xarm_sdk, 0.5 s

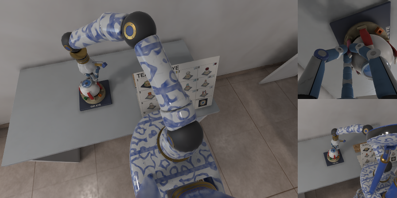R 515 312 117, 2 -2 -100, -66 75 -3, 7, tips 0 -8 147, 11 6 148, -11 7 149. Base. Head -15 64. Camera 0 135 761, 42 -11 -90, -26 -97 0
arm.set_servo_cartesian([515.4, 312.1, 117.3, -178.5, 0.1, -138.8])
arm.set_gripper_position(41)
arm.move_thumb(0.0, -8.3, 146.7)
arm.move_index(11.1, 6.3, 148.2)
arm.move_middle(-11.4, 6.7, 148.7)
base.move(0.0, 0.0, 0.0)
head.move(-15.0, 63.9)

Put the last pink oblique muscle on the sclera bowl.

arm.set_servo_cartesian([515.6, 312.2, 113.0, -178.5, 0.2, -138.8])
arm.set_gripper_position(0)
arm.move_thumb(0.0, -9.0, 146.7)
arm.move_index(7.0, 3.8, 146.1)
arm.move_middle(-6.4, 3.7, 146.7)
base.move(-0.2, 0.0, 0.0)
head.move(-14.9, 63.9)
